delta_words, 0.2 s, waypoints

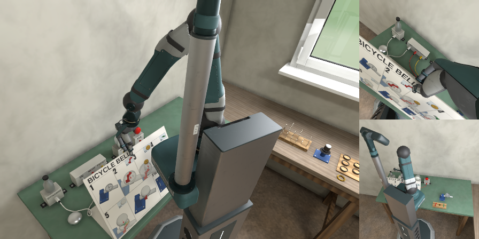R -146 697 657, 32 86 -38, -68 50 54, 0, tips 15 40 124, 21 51 125, 2 52 126. Camera 953, 5 61 79, 100 -9 0

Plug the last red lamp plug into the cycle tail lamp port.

R left 16 up 2 away 33 tipaway 1 tipright 1t504530485i498480489m502488493
